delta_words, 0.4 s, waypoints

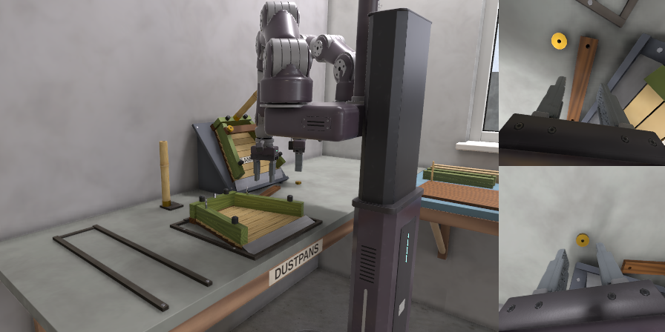R 212 313 1481, 0 100 0, -18 -1 -98, 44. L 56 312 1286, 0 100 0, -91 0 42, 49. Base. Camera 388, 0 20 98, 100 0 0

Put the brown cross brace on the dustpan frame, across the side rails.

R right 0 L right 6 down 59 away 13 B500500500
